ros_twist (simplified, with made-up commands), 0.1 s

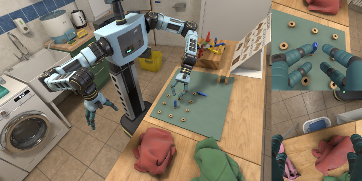R 361 -441 257, 0 0 -100, 0 100 0, 112, tips 19 -66 131, 19 66 131, -19 66 131, -19 -66 131. L 460 -12 92, 11 -73 -68, -89 -38 27, 15, tips 19 17 130, 19 -15 130, -19 -16 130, -19 14 130. Base. Camera 840 -543 776, -62 40 -68, 68 71 -19

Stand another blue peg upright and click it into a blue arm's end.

right_twist: {linear: {x: 0.000, y: 0.000, z: 0.000}, angular: {x: 0.00, y: 0.00, z: 0.00}}
right_gripper: {position: 0.112}
right_thumb: {thumb_x: 0.000, thumb_y: 0.000, thumb_z: 0.000}
right_index: {index_x: 0.000, index_y: 0.000, index_z: 0.000}
right_middle: {middle_x: 0.000, middle_y: 0.000, middle_z: 0.000}
right_ring: {ring_x: 0.000, ring_y: 0.000, ring_z: 0.000}
left_twist: {linear: {x: 0.000, y: -0.036, z: 0.028}, angular: {x: 0.67, y: 0.78, z: 0.93}}
left_gripper: {position: 0.021}
left_thumb: {thumb_x: 0.000, thumb_y: 0.000, thumb_z: 0.000}
left_index: {index_x: 0.000, index_y: 0.000, index_z: 0.000}
left_middle: {middle_x: 0.000, middle_y: 0.000, middle_z: 0.000}
left_ring: {ring_x: 0.000, ring_y: 0.000, ring_z: 0.000}
cmd_vel: {linear: {x: 0.000, y: 0.000}, angular: {z: 0.00}}
